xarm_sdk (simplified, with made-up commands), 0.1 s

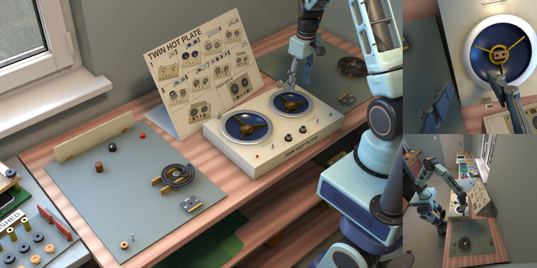R 488 -209 104, -1 1 -100, -4 100 1, 68. Base. Camera -357 913 1085, 58 -47 -67, -64 -77 -1
arm.set_servo_cartesian([487.7, -208.8, 103.7, 179.1, -0.4, -177.7])
arm.set_gripper_position(419)
base.move(0.0, 0.0, 0.0)

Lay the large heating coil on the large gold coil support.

arm.set_servo_cartesian([488.3, -263.4, 105.8, 179.3, -0.2, -174.1])
arm.set_gripper_position(622)
